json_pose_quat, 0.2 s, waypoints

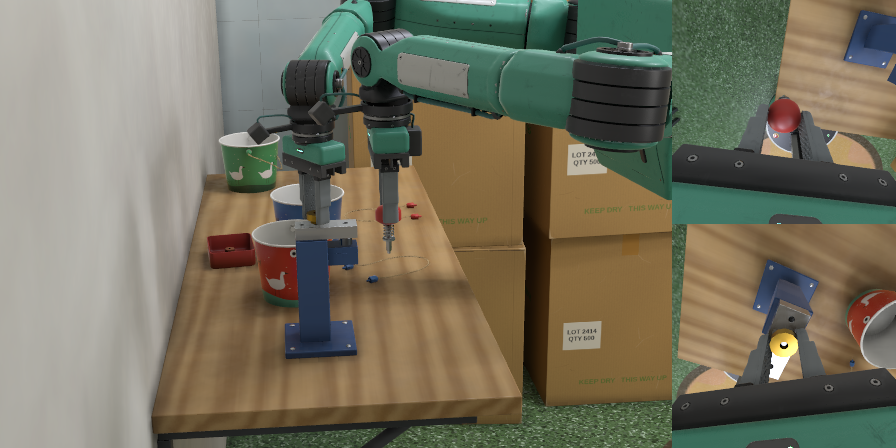R 618 -87 222, 0 0 -100, 37 -93 0, 28. L 562 142 292, -1 0 -100, -18 -98 0, 34. Base. Camera 942 1497 734, -21 -93 -31, -97 23 -3
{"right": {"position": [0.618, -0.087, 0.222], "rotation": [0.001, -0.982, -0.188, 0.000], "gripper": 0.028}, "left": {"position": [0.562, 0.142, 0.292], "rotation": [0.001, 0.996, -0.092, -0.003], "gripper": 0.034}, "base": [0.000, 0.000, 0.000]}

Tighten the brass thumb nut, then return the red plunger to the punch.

{"right": {"rotation": [0.001, -0.984, -0.179, 0.000], "gripper": 0.000}, "left": {"gripper": 0.024}}
